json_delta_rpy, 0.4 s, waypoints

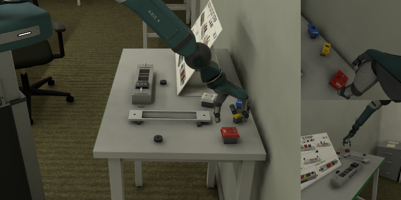R 515 567 929, 4 -3 -100, 59 81 0, 44, tips 15 6 124, 15 87 125, 6 44 74. Base. Camera 1156 -211 1536, -71 52 -48, 60 80 -2

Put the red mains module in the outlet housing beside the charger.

{"arm": {"position": {"x": 1.1, "y": -0.2, "z": -41.3}, "thumb": {"thumb_x": 0.0, "thumb_y": 0.1, "thumb_z": 0.0}, "index": {"index_x": 0.0, "index_y": 0.7, "index_z": 0.0}, "middle": {"middle_x": 0.0, "middle_y": 0.2, "middle_z": -0.1}}, "base": {"forward": 0.3, "left": 0.0, "turn_left": 0.0}}
